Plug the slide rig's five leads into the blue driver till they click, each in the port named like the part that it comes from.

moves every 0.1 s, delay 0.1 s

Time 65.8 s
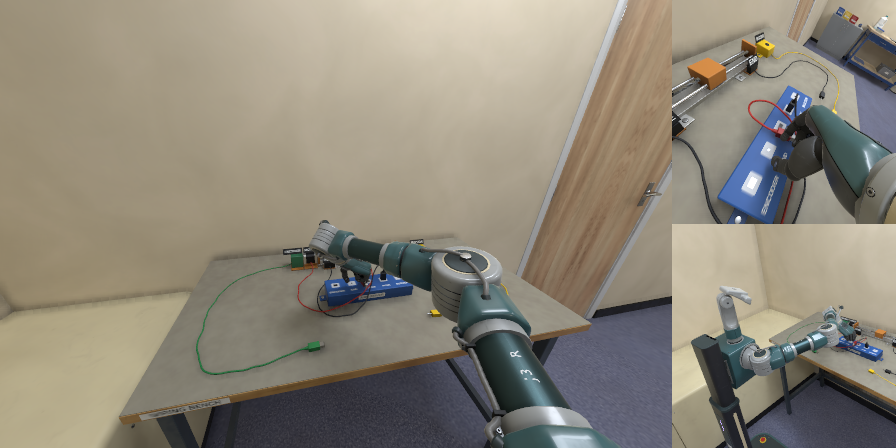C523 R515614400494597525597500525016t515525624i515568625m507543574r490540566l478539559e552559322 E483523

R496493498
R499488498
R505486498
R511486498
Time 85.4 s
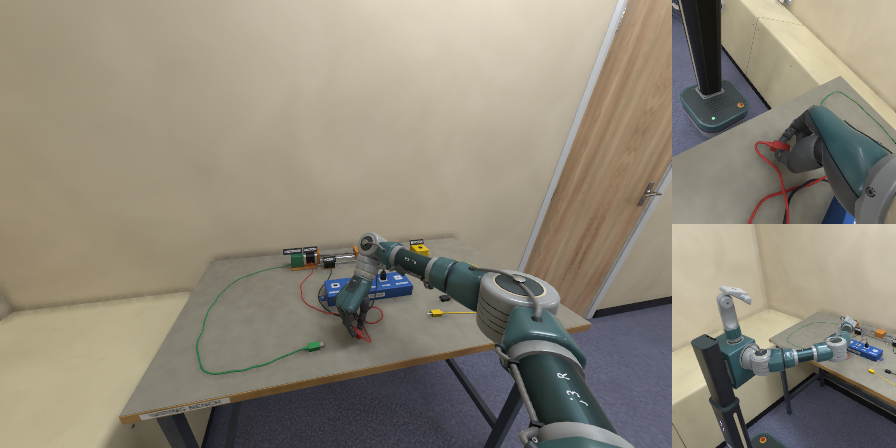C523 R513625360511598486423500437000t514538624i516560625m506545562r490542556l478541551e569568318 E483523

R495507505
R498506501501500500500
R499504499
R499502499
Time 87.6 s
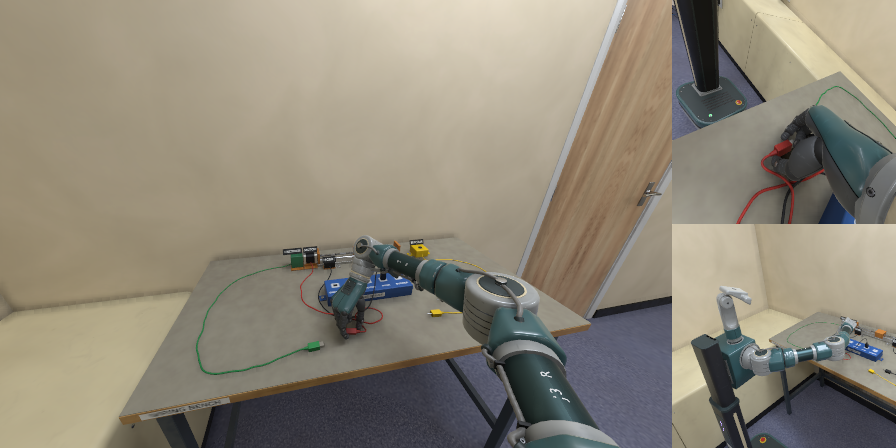C523 R512628361511599487423500437017t515525624i515569625m506544571r490540563l479539559e566569319 E483523

R498487500r500500502
R497480501m500500502r500500502
R497476502m500500502
R497478501
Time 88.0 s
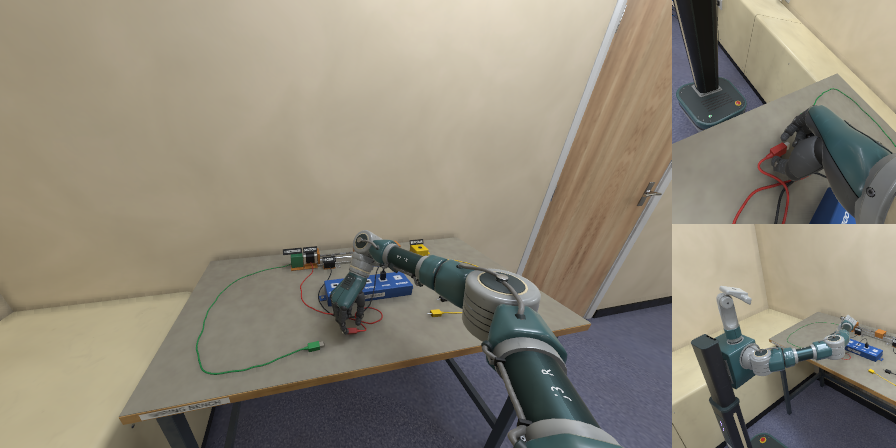C523 R511622362511599487423500437016t515525624i515569625m506544573r490540566l479539559e566566319 E483523

R498484500
hold
R499497499
hold
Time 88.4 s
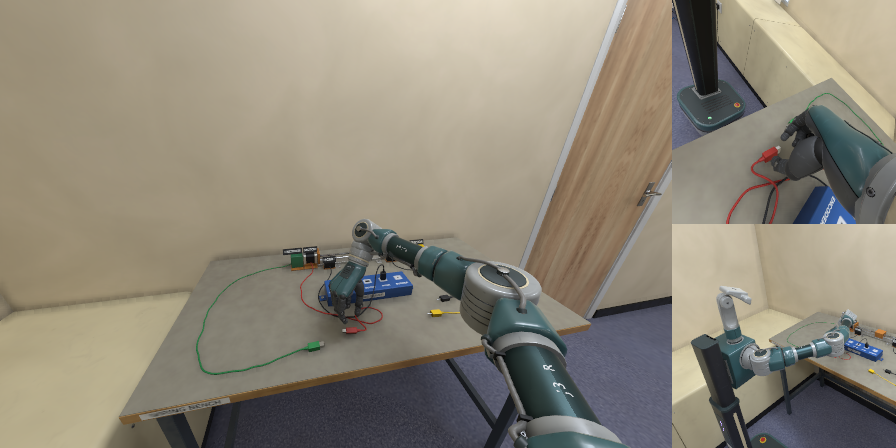C523 R511616363511599487423500437016t515525624i515569625m506544574r490540566l479539559e565565319 E483523

hold
hold
R500497499499503501500t500501500
R501495499498506502500t501508499i501493499m500500499r500500499l500500499
R504493498498511504500t500502500i500499500m500500501r500501500l500501500
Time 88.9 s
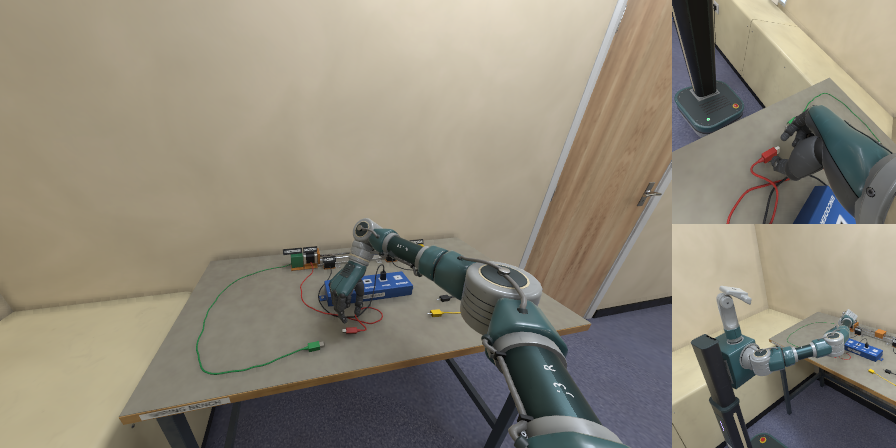C523 R511615363509598485420498440014t515527624i515567625m506544574r490540566l479539559e566565319 E483523

R506490497497516505500t501506499i501495499m499500500
R507487497495521507500t501513496i502487496m500500498r500501498l500501498
R507485497494523508500t500501500i500499500m500500501r500499500l500499500
R508485497494524509500t500494502i499505502m500500501r500499501
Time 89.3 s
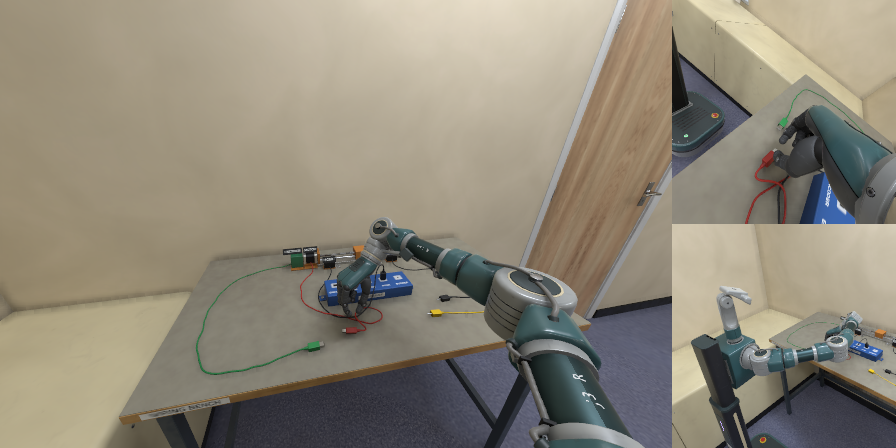C523 R513610362494597478407487466000t516537622i517558623m506544573r490541565l478540558e578565314 E483523

R508484497494525509500t499490503l501500501
R508485497494525508500l501500501e534499479
R508486496494525508500t500498500e533499476
R507488496494525509500e533502474
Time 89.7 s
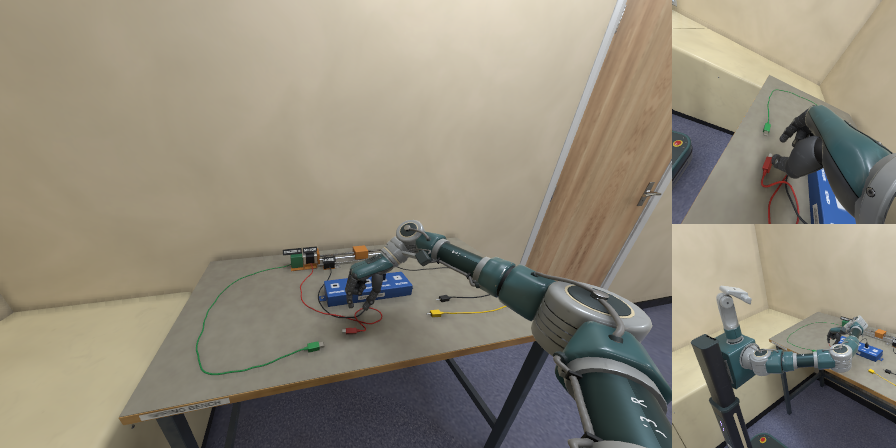C523 R516604361474593476404474503012t515527625i515566626m506544574r490540566l479539560e592566304 E483523

R508491496494524509500e530504473
R508496496495524508500e528503472
R507501495495525508500
R507506495494525509500
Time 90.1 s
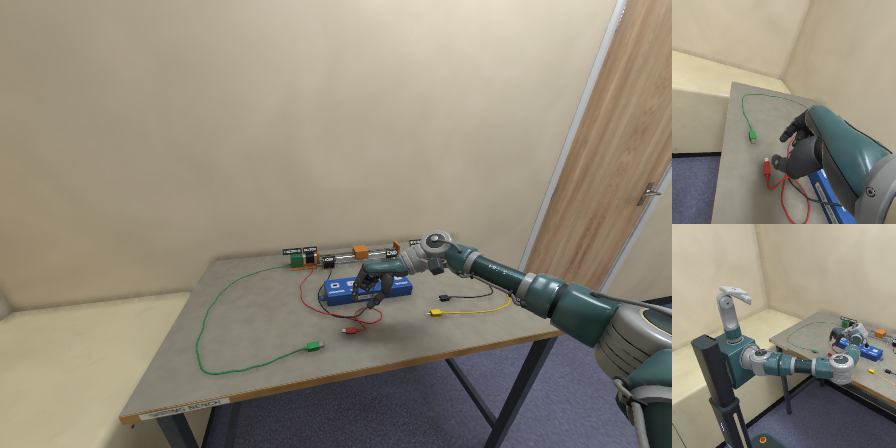C523 R519602360454587482416464540013t515527624i515566626m506544574r490540566l479539560e604567292 E483523

R508509495494525509500
R508511496494525509500
R507510495495524508500
R506511495494524508500
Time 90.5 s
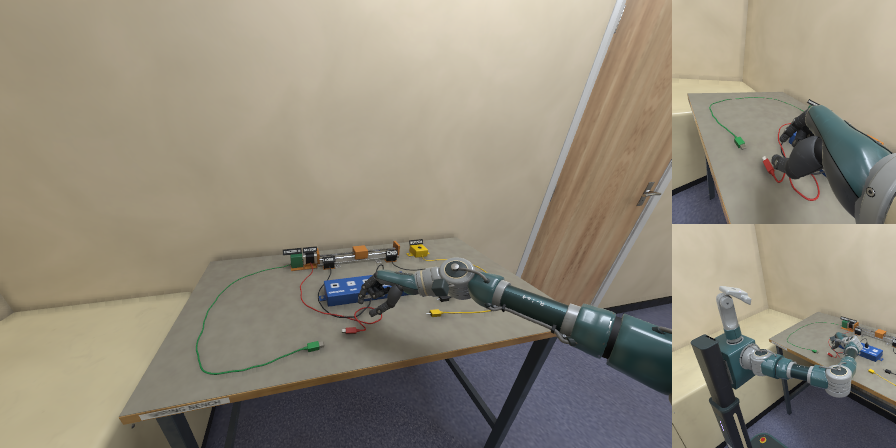C523 R522606360439579494441459570013t515527624i515566626m506544574r490540566l479539560e612568280 E483523

R506510495495523508500
R504508497496517505500
R501504498498509503500
R499502499499505502500
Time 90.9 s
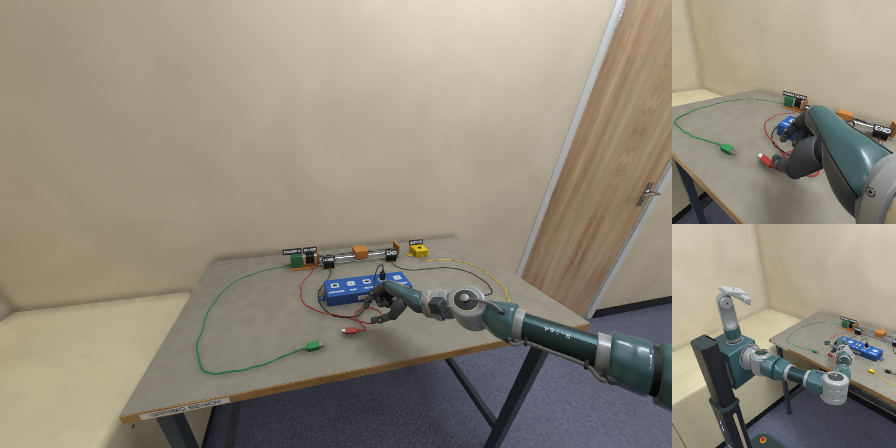C523 R523609359432574506463460584013t515527624i515566626m506544574r490540566l479539560e615568274 E483523

R499503498499505501500
R499502498499505501500
R499502498499505501500
R498502498499504501500
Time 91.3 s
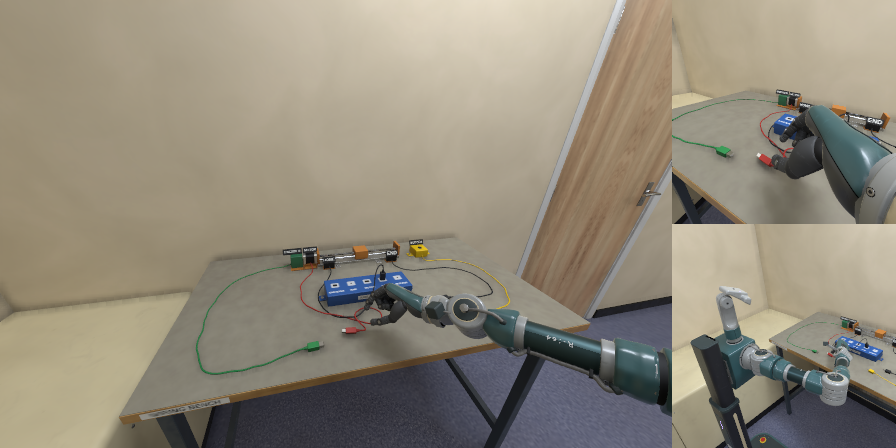C523 R524611359431572510471461587013t515527624i515566626m506544574r490540566l479539560e616568273 E483523

R497502498499504502500
R498502498499505502500
R498502497499506502500
R496506497498508502500e499492503
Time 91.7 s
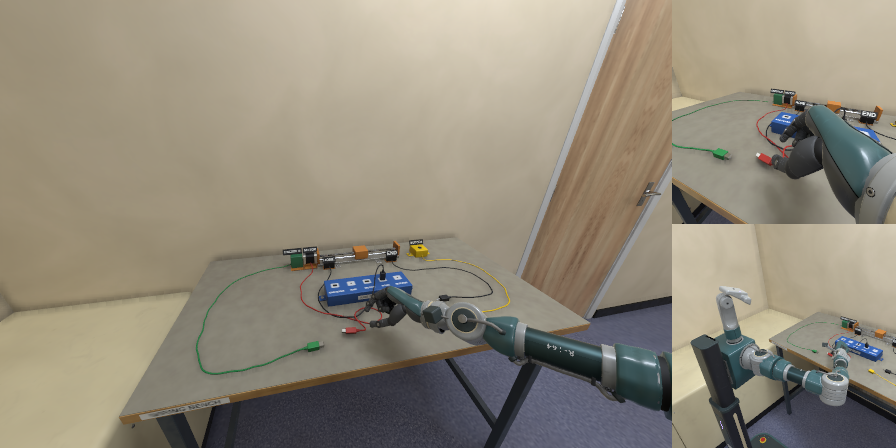C523 R524614359429569514479461590013t515527624i515566626m506544574r490540566l479539560e616568272 E483523

R495509497498511503500e500501502
R497515499496512503500
R498513499497510502500
R497506499499506501500
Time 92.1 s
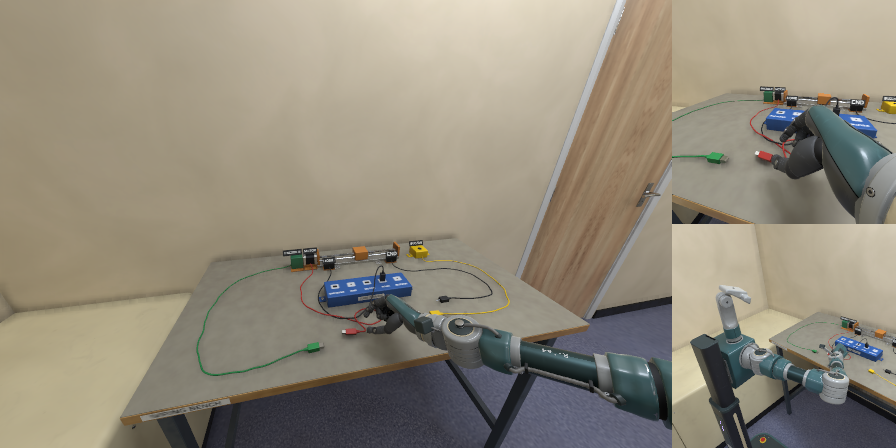C523 R523618359429567520492463593013t515527624i515566626m506544574r490540566l479539560e616568273 E483523

hold
hold
hold
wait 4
R499497499
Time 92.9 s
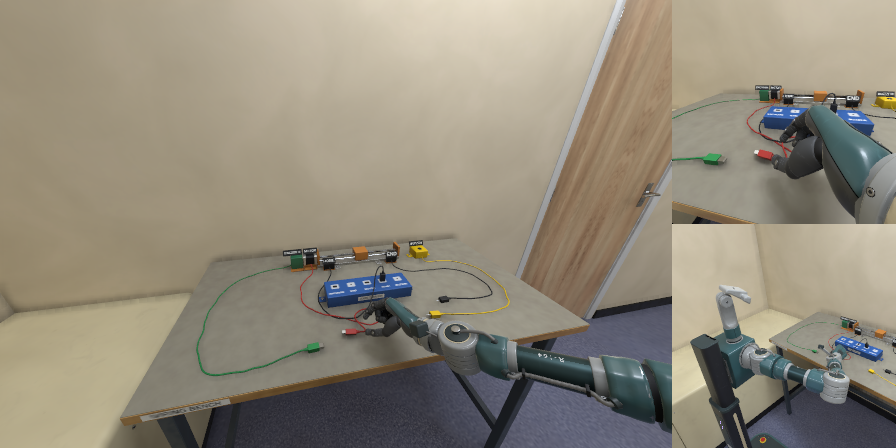C523 R522619359429567522495464593013t515527624i515566626m506544574r490540566l479539560e615569274 E483523

hold
hold
hold
R494502501
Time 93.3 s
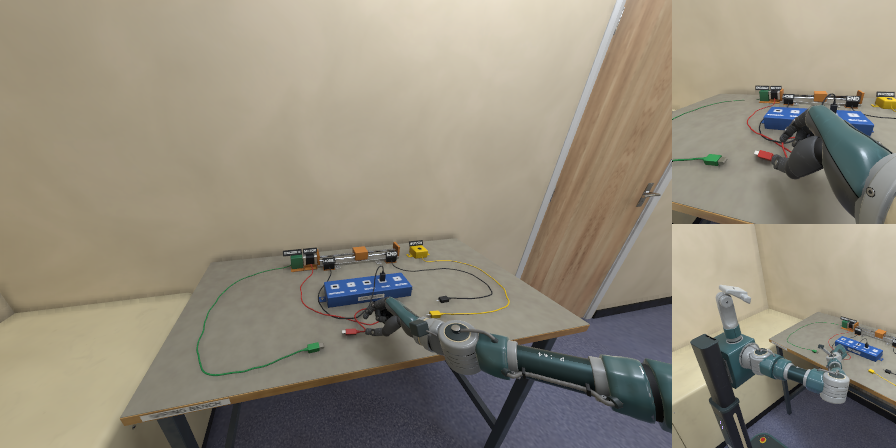C523 R522619359429567522495464593013t515527624i515566626m506544574r490540566l479539560e615569274 E483523

R488506503
R483511505
R481514506499499500500
R484514504
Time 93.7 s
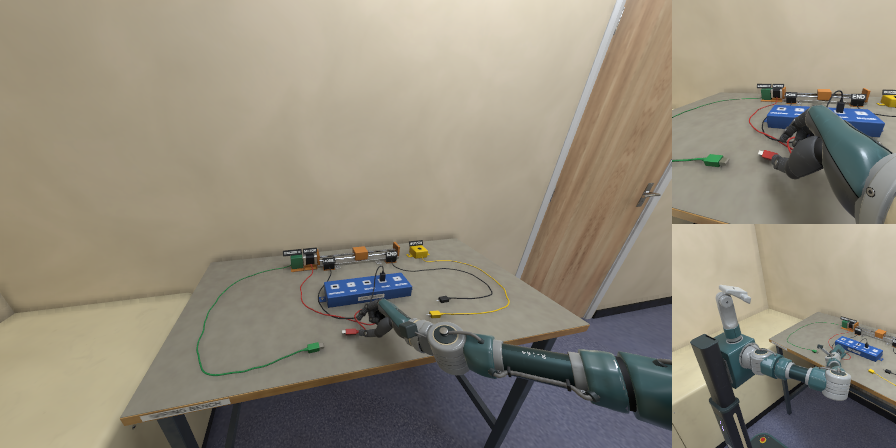C523 R516624362429567521495464593013t515527624i515566626m506544574r490540566l479539560e612571281 E483523

R489512502
R494510500
R496507500
hold
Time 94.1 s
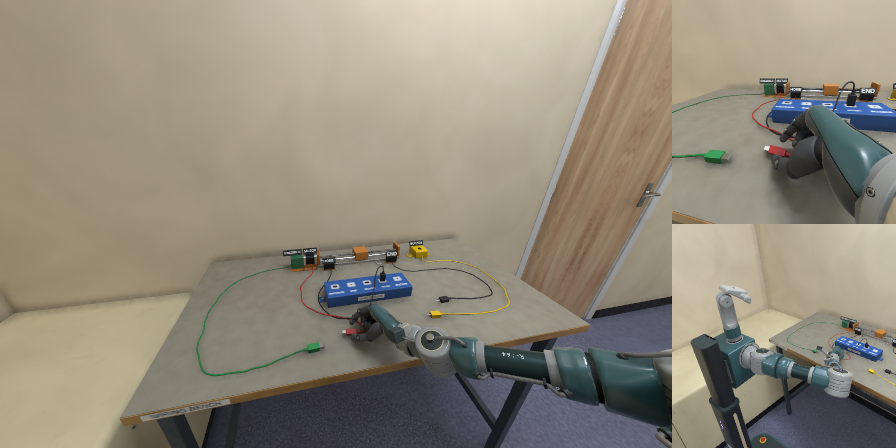C523 R513629363429567521494465593013t515527624i515566626m506544574r490540566l479539560e609573285 E483523

R499500499
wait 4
R499500499
hold
hold
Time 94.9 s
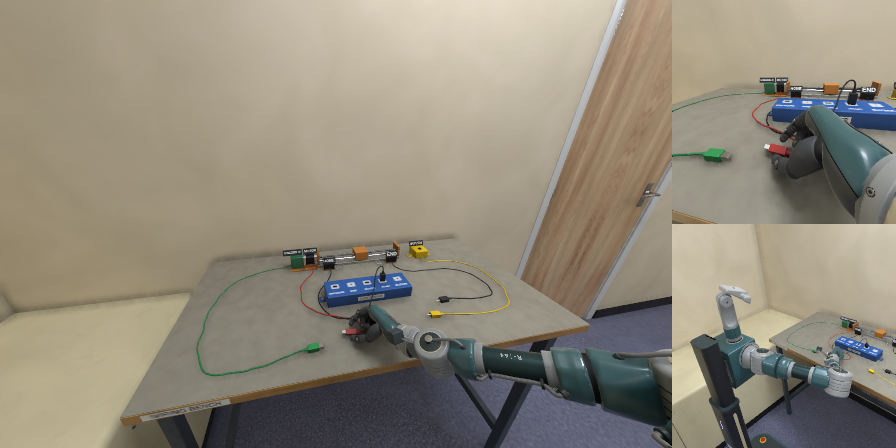C523 R513629363429567521494465593013t515527624i515566626m506544574r490540566l479539560e609573285 E483523

hold
Rt500505500i500495500
hold
Rt499505500i500494500
Rt500504500i501494500
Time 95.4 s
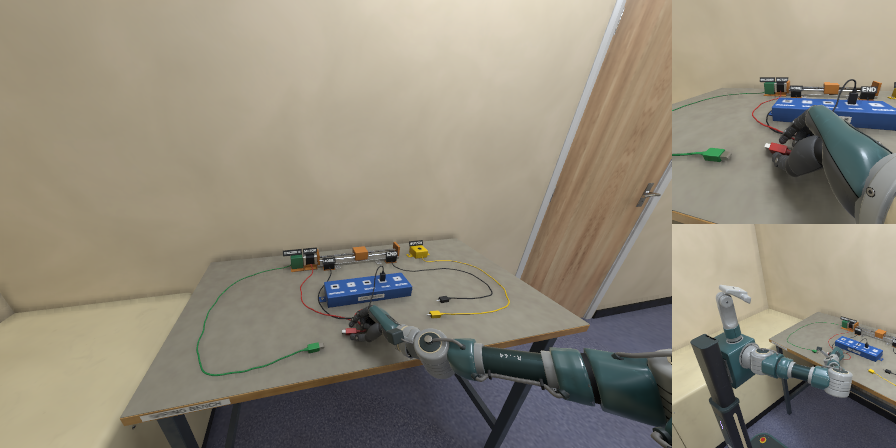C523 R513629363429567521494465593005t515532624i515561626m506544574r490540566l479539560e609573285 E483523

Rt500504500i501494500
Rt500505498i501494498
Rt502518493i503482492m500500498r500501498l500500498
Rt504530487i506471485m500500497r500500497
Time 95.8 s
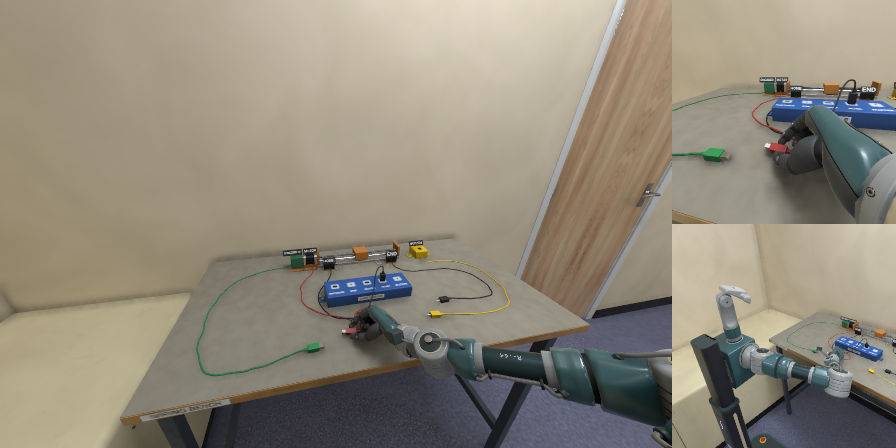C523 R513629363429567521494465593002t515533624i516557625m506544574r490540566l479539559e609573285 E483523

Rt504533484i506468482m500500497r500500497l501500497
Rt504533484m500500497r500500497
Rm500500497r500500497l501501497
Rm500500497r500500497
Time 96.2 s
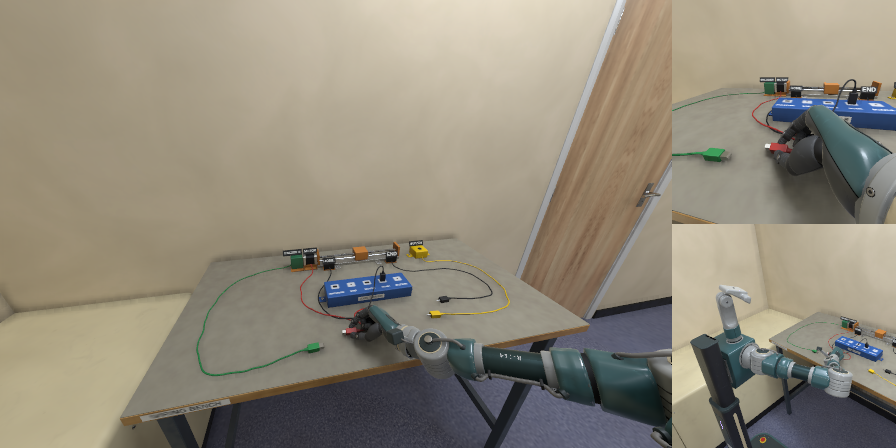C523 R513629363429567521494465593000t515535624i517557625m506544570r490540562l479539556e609573285 E483523

Rt505532485i506468482m500500497r500500497l500500498
R499496499m500500497r500501497l500500498
R499491499500501498500
R498484499500501496500m500500497r500501498l500501498
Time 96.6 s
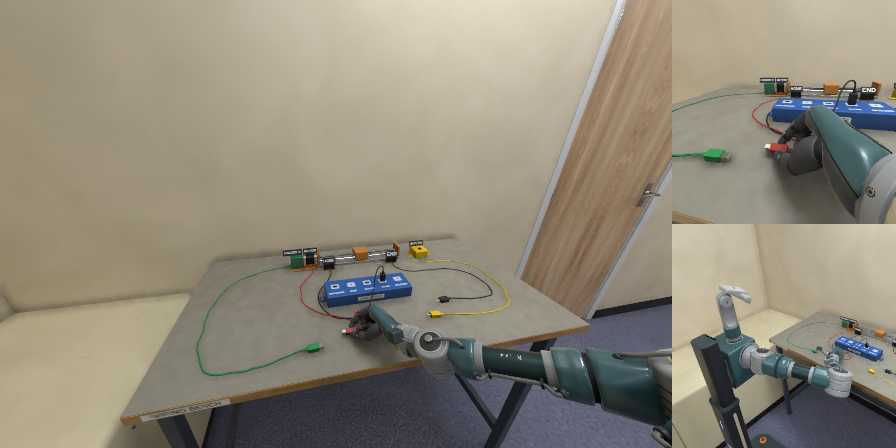C523 R513628363429567521494465593001t515535624i516557625m506544567r490540559l479540554e609573285 E483523

R498477501500501493500
R499474504500502489500
R499473507500503485500m500501498r500501499l500501499
R500475509499503482500e491473510
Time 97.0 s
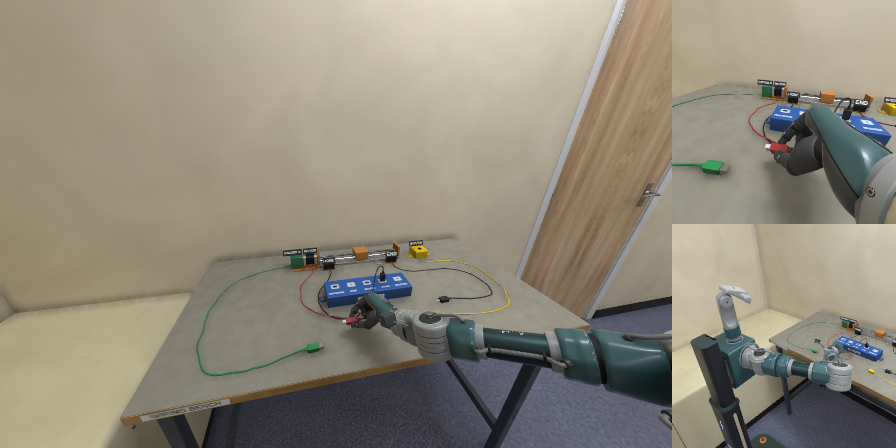C523 R513618365442578524492466594001t515535624i516557625m506544564r490541557l479541552e608563287 E483523

R501475513498504477500e486475515
R502476518498505471500t506532485r499501499l500501499e481477521
R501478521498504468500e473476527
R500481523497504468500
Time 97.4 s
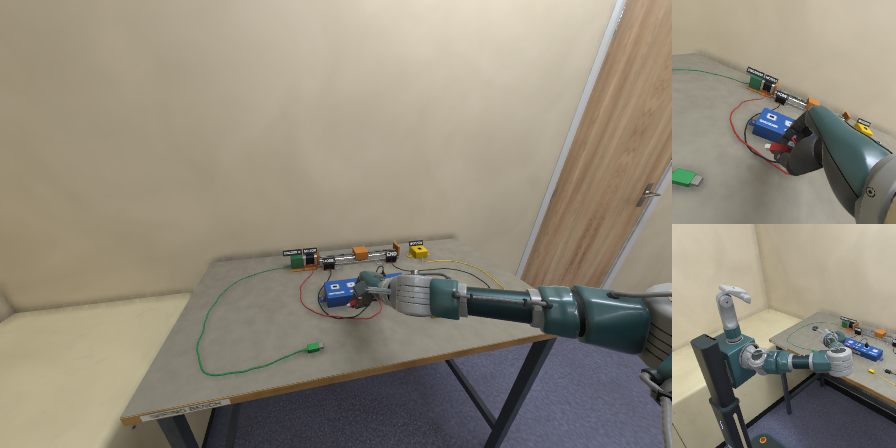C523 R516609373477595523486473595001t515535624i516557625m506545563r490542556l478542551e600553295 E483523

R501484525498505468500
R501488527499506468500
R501492529499506468500
R500495530499506468500e445490529
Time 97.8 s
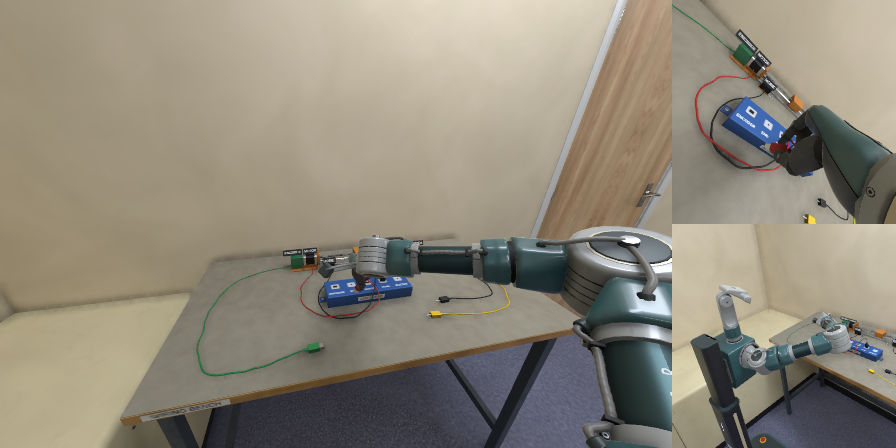C523 R519604383518596520484482597001t515535624i516557625m506545563r490542556l478542551e587543305 E483523

R498499530499505469500
R496504530500504470500e442506524
R495507529501504472500e444517522
R494511527502503474500
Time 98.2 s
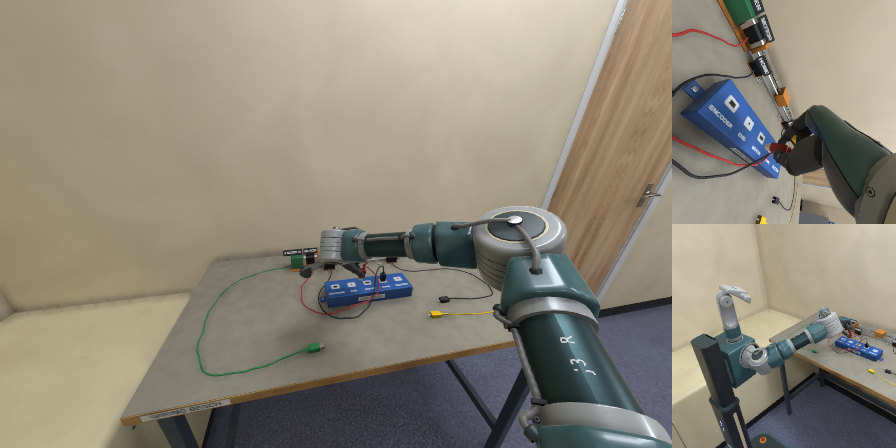C523 R520603397564576515485493599001t515535624i516557625m506545563r490542556l478542551e557542318 E483523

R498514522502502479500e459524513
R503516517502501485500e473527510
R510516511501501491500e489524506
R512514506501500495500e498516503
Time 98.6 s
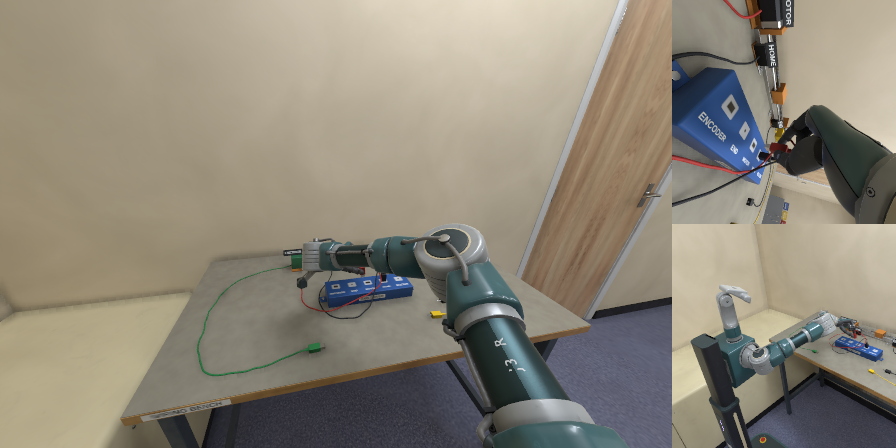C523 R522609405580558514487495599001t515535624i516557625m506545563r490542556l478542551e546551322 E483523

R510510503e501510502
R506507501e502504500
R503503499e501504501
Re501502500
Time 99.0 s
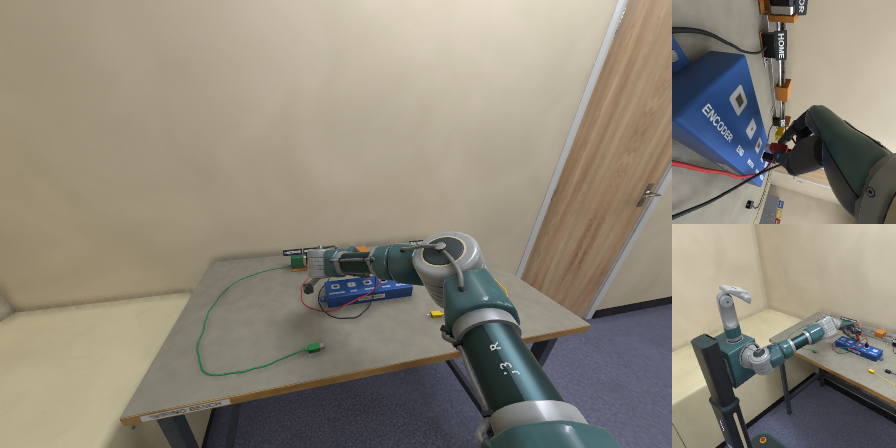C523 R525612406581557514486495599001t515535624i516557625m506545563r490542556l478542551e547553322 E483523

hold
hold
hold
R500502499
R500504499500501501500
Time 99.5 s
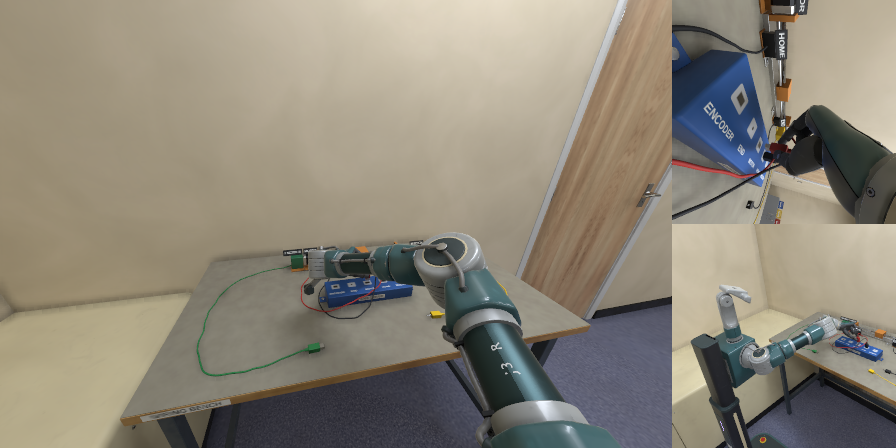C523 R525613406581557514486495599001t515535624i516557625m506545563r490542556l478542551e547554322 E483523

R500505499
R499505498500501501500
hold
hold
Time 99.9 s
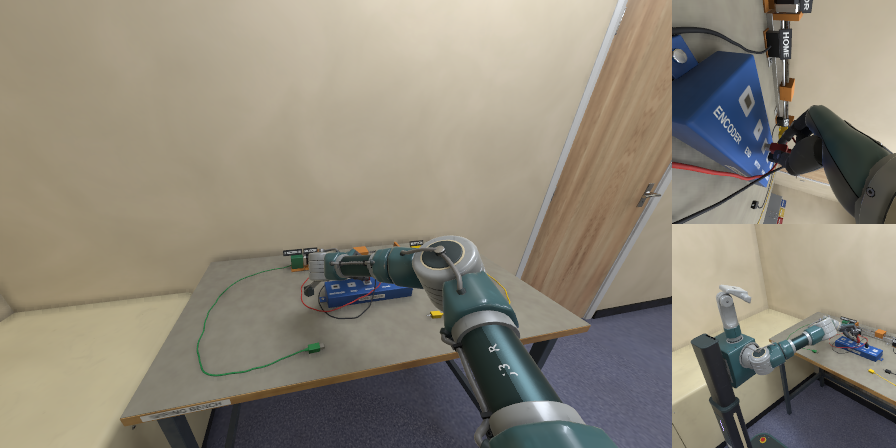C523 R525615406580558513488495599001t515535624i516557625m506545563r490542556l478542551e546555322 E483523

hold
R500499499
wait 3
R500500498
R500501499
R499501499
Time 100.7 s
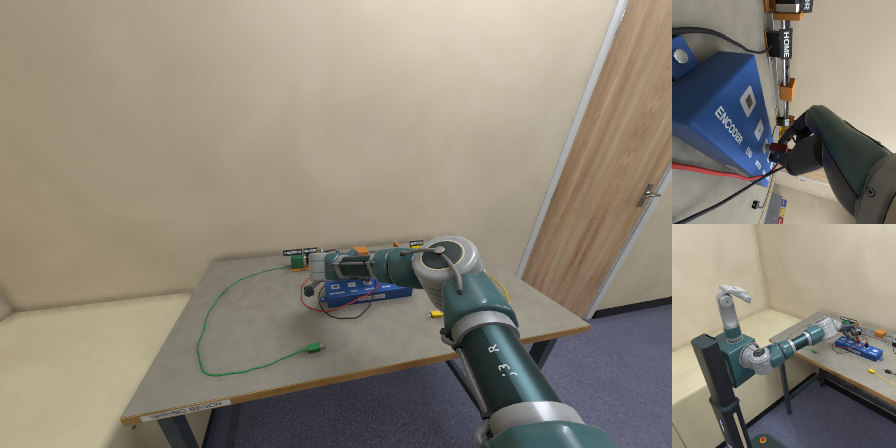C523 R525616406580558513488495599001t515535624i516557625m506545563r490542556l478542551e546555322 E483523

hold
R499500498
hold
hold
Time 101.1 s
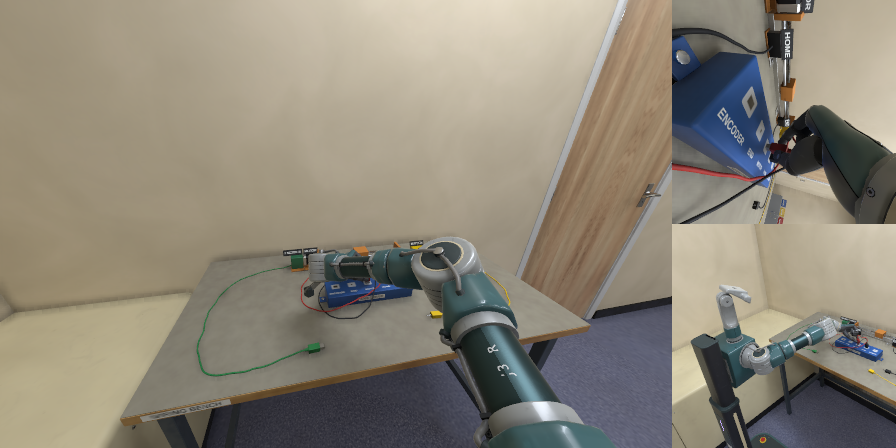C523 R525616406580558513488495599001t515535624i516557625m506545563r490542556l478542551e546555322 E483523

hold
R499500498500500501500
R498500498500500502500
R499499498499500505500
R500499499498500507500
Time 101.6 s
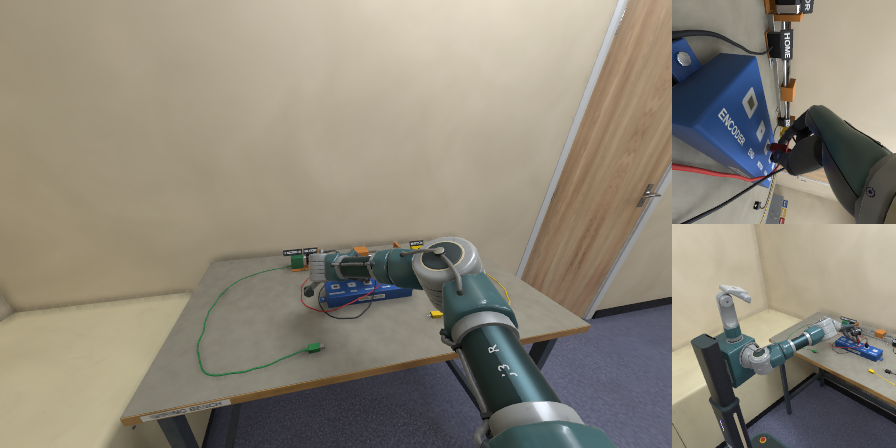C523 R525616406579560513488494599001t515535624i516557625m506545563r490542556l478542551e547555322 E483523

R502500499498500508500
R502501499499500508500
R502501499499500506500
R502502499499500503500
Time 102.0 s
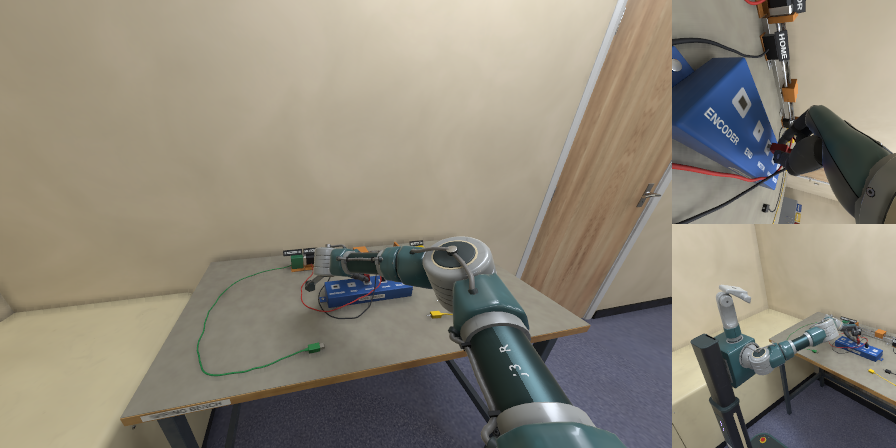C523 R525616406572569512488495599001t515535624i516557625m506545563r490542556l478542551e552555322 E483523

hold
R500502498500500501500
hold
hold
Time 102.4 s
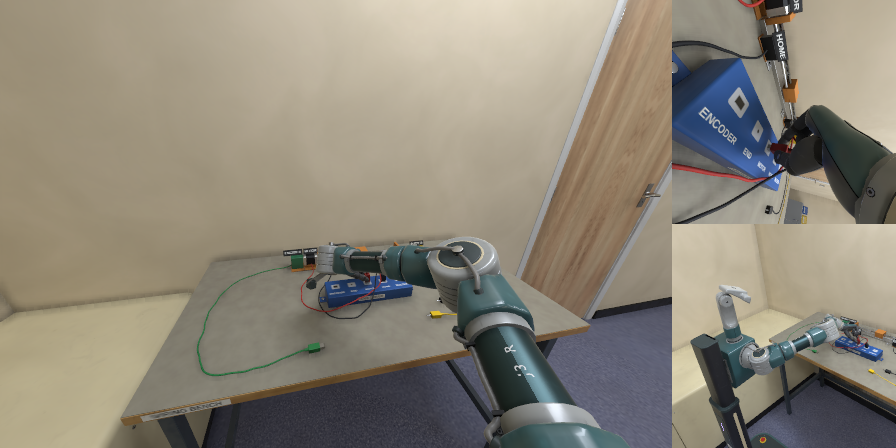C523 R526616406570570512488495599001t515535624i516557625m506545563r490542556l478542551e552555322 E483523

hold
R501504498503500500500t507532485i507468483r500501500
R501507496506500501500
R501508496506500501500
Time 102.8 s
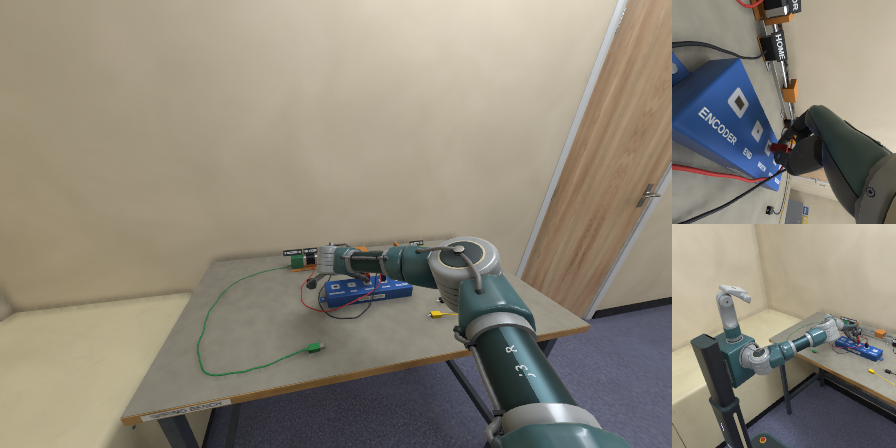C523 R526617406570570514488492599001t515535624i516557625m506545563r490543556l478542551e554555322 E483523

R502509497504500500500
R502510498502500500500
R502511498501501500500
hold
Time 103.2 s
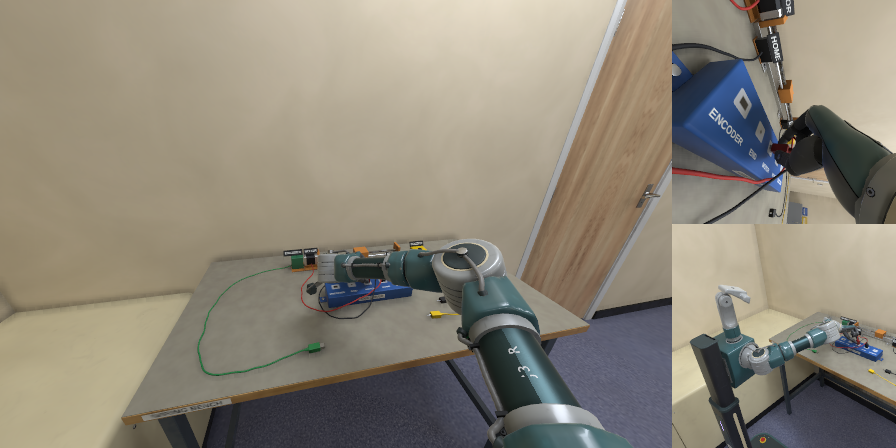C523 R526617407569569519488485598001t513536623i516558625m506545563r490543556l478542551e554556322 E483523

hold
R503509498499500500500t506531485i507467482
hold
R503509497
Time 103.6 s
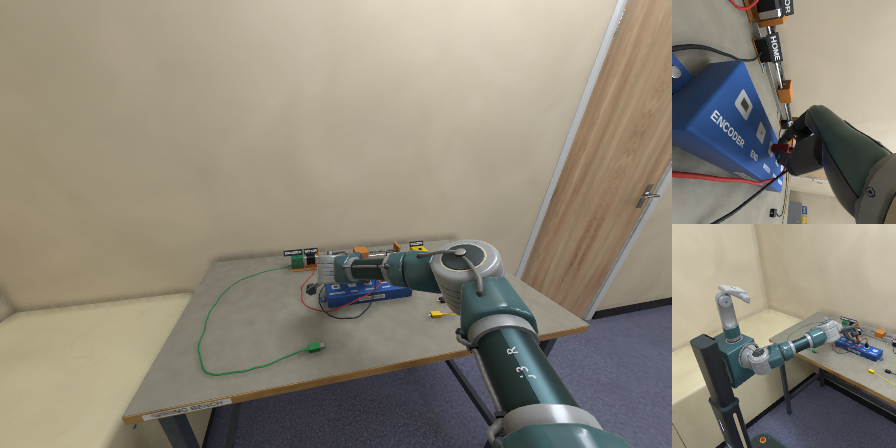C523 R525618407570569519488485598000t512536623i516558625m506545563r490543556l478542551e554556322 E483523

R504510498
R505510498500500500500e500500500
R506512497e501501500
R506513497501500501500e504505500
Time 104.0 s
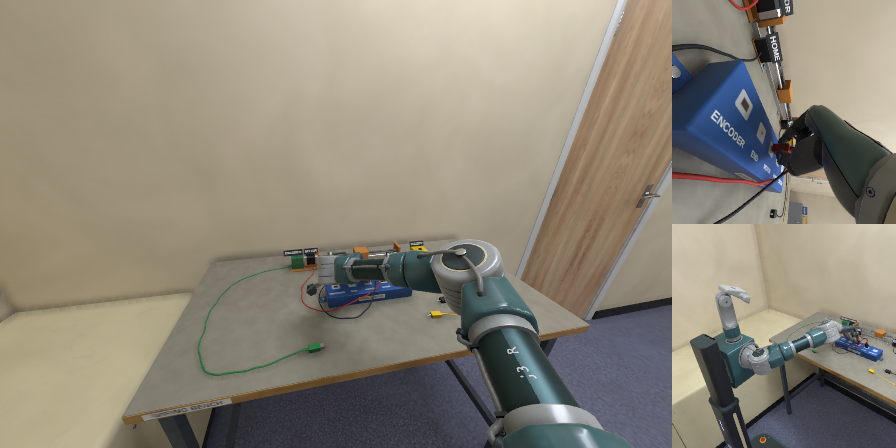C523 R526618407570569520488483598000t511537623i516559626m506545563r490543556l478542551e554555322 E483523

R506515497501500501500
R506515496500501500500
R506515497
R506514497499500500500
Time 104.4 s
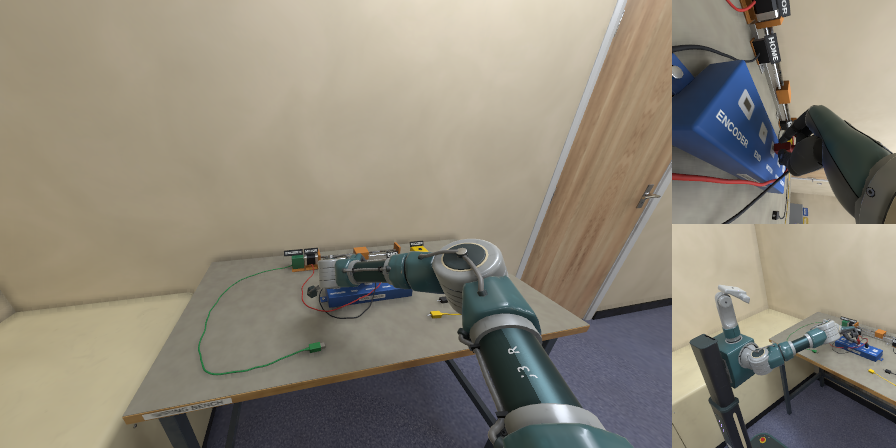C523 R526618407569569522488480597000t509540621i515560626m506545563r490543556l478542551e555556323 E483523

hold
hold
hold
R505510498
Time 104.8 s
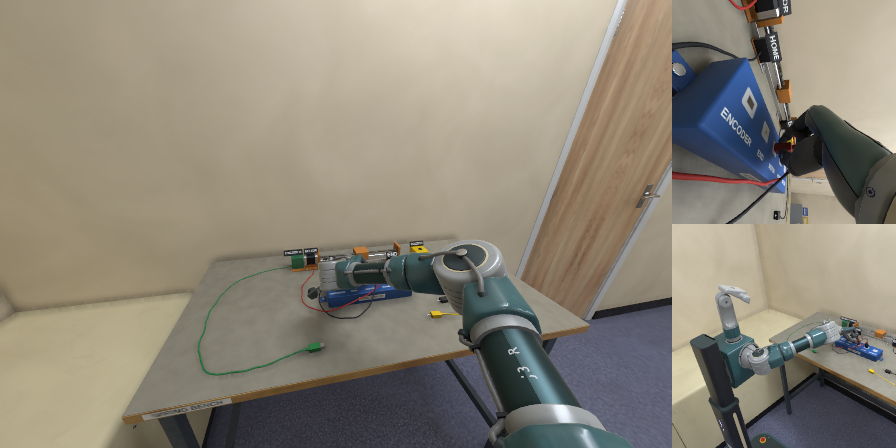C523 R526619407569569523488479597000t509540621i515560626m506545563r490543556l478542551e555556322 E483523

R502505498
R500500498
R500499498
Rt506521491i505472487
